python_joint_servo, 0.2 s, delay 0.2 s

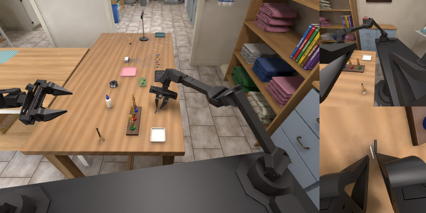R joints 33 52 44 22 86 44, 494 -97 19, -22 31 -93, 26 93 24, 14. L joints 8 -19 125 84 85 60, 289 235 293, -8 -99 -13, -96 11 -24, 66. Camera -127 -12 649, 70 -10 -71, -14 -99 0
right.servo_j([0.575, 0.903, 0.774, 0.388, 1.493, 0.776])
right.gripper.move(0.014)
left.servo_j([0.135, -0.330, 2.184, 1.461, 1.482, 1.051])
left.gripper.move(0.066)

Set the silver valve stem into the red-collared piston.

right.servo_j([0.575, 0.913, 0.770, 0.388, 1.494, 0.772])
